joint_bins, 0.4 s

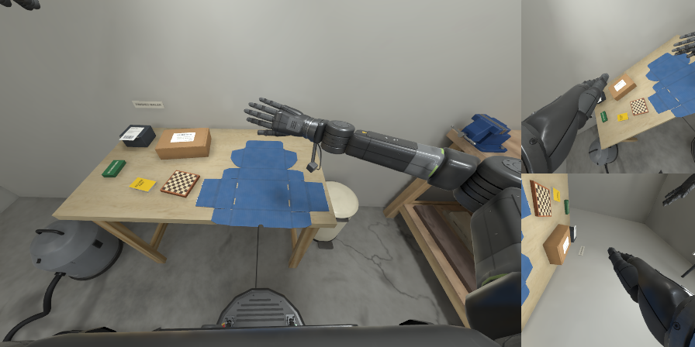R joints 80 46 -88 100 4 -6 17, 599 -59 1160, 90 24 -35, -12 94 33, 28, tips 55 104 74, 27 141 100, 4 153 102, -18 145 97, -39 121 88. L joints 7 129 31 95 123 -82 24, 352 351 1439, 0 0 -100, -100 0 0, 28, tips 56 -104 74, 27 -141 100, 4 -153 102, -18 -145 98, -39 -121 88. Torso joints 391. Base. Head -1 48. Camera 70 0 1481, 67 -1 -74, -2 -100 0

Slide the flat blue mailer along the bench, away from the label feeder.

98 152 119 140 166 62 220 76 128 128 128 128 128 128 128 128 128 128 128 128 128 128 128 128 128 128 127 128 128 128 76 128 128 128 128 128 128 128 128 128 128 128 128 128 128 128 127 128 128 128 128 128
